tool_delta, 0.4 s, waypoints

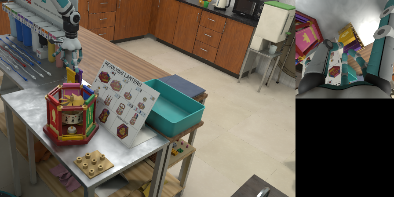R -316 683 1438, 1 100 -1, 71 0 70, 22, tips 0 -19 147, 112 -36 130, 11 15 146, -11 15 146, -110 -36 132. Base. Camera 1715, 7 50 86, 99 -14 0

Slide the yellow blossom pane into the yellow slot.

R501501529500501500501t500501500i502499498m500500500r500500500l496499496
